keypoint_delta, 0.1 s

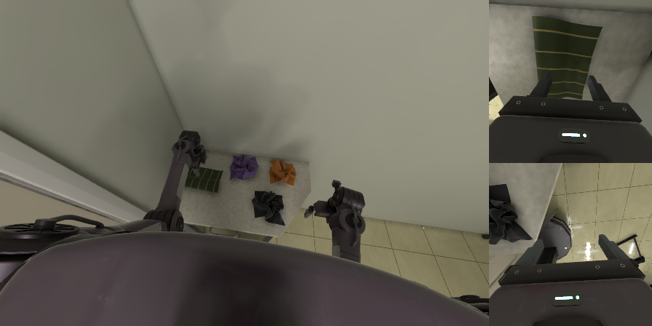R 319 693 176, 0 100 0, 99 0 -15, 110. L -228 726 435, -1 100 -8, 17 9 98, 70. Base. Head 9 57. Camera 1597, 0 84 54, 100 0 0

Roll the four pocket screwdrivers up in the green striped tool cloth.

R500500501 L501501501499500500499500500 B500500500
